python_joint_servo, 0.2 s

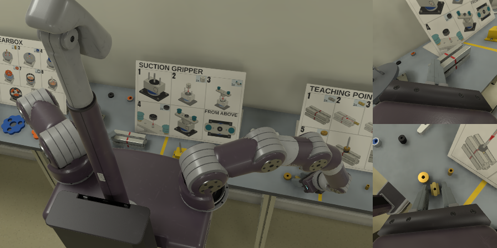R joints 60 87 19 50 -130 -50 -149, 376 -473 18, 41 45 -79, 74 -67 0, 34. L joints 50 91 29 78 -76 -80 134, 398 257 63, 84 -49 -23, -53 -71 -47, 0. Torso joints 891. Base. Camera -501 -326 1417, 59 18 -79, 24 -97 -5
right.servo_j([1.043, 1.515, 0.326, 0.875, -2.271, -0.873, -2.605])
right.gripper.move(0.034)
left.servo_j([0.869, 1.587, 0.497, 1.359, -1.332, -1.401, 2.342])
left.gripper.move(0.000)
torso.move(0.891)
base.move(0.000, 0.000, 0.000)

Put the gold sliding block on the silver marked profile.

right.servo_j([1.041, 1.515, 0.322, 0.873, -2.284, -0.881, -2.604])
right.gripper.move(0.024)
left.servo_j([0.860, 1.587, 0.498, 1.360, -1.318, -1.383, 2.344])
torso.move(0.890)
